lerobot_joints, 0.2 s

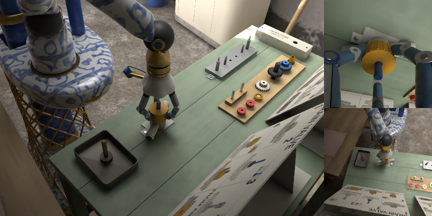R joints 26 34 56 116 -36 49 -38, 447 132 55, 1 1 -100, 3 100 1, 48, tips 0 -31 146, 28 17 146, -28 15 146. Torso joints 482. Camera 937 -275 717, -53 46 -71, 63 78 3
{"j1.pos": 25.9, "j2.pos": 33.6, "j3.pos": 55.5, "j4.pos": 115.6, "j5.pos": -36.5, "j6.pos": 49.0, "j7.pos": -38.3, "grip.pos": 34, "thumb_x.pos": 0.0, "thumb_y.pos": -31.3, "thumb_z.pos": 145.9, "index_x.pos": 28.2, "index_y.pos": 16.8, "index_z.pos": 145.9, "middle_x.pos": -27.6, "middle_y.pos": 15.4, "middle_z.pos": 146.0, "t1.pos": 482.3}

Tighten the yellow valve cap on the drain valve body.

{"j1.pos": 21.7, "j2.pos": 30.6, "j3.pos": 49.5, "j4.pos": 115.5, "j5.pos": -31.0, "j6.pos": 47.0, "j7.pos": -16.8, "grip.pos": 23, "thumb_x.pos": 0.0, "thumb_y.pos": -10.0, "thumb_z.pos": 137.5, "index_x.pos": 2.2, "index_y.pos": 1.6, "index_z.pos": 133.3, "middle_x.pos": -2.9, "middle_y.pos": 0.9, "middle_z.pos": 133.9, "t1.pos": 481.6}
